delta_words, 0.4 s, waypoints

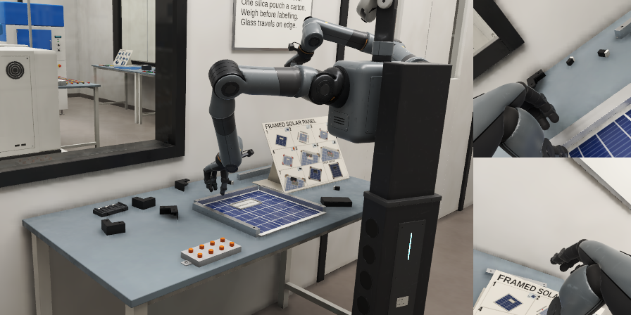R 226 194 2000, 0 100 0, -40 0 92, 96, tips 17 -13 122, 29 106 123, 6 107 125, -18 107 121. L -47 570 1784, 4 100 9, 66 4 -75, 35, tips 17 -22 124, 26 -73 125, 6 -73 125, -13 -41 61. Base. Camera 620, 1 24 97, 100 -4 0

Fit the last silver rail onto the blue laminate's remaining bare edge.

R right 0 L up 27 open 1t500501500i500499500m500499500r500501506
